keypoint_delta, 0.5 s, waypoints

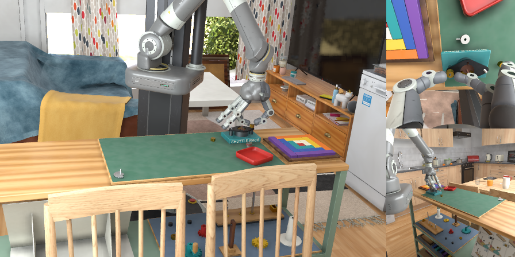R 260 585 1662, 0 100 1, -98 0 -22, 14, tips 0 -20 158, 30 117 164, 0 18 160, -30 123 159. Base. Camera 1494, 2 35 94, 100 -6 0

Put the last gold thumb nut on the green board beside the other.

R500500501486501476513501522t500505500i500507493m500495500r500503497 B500500500
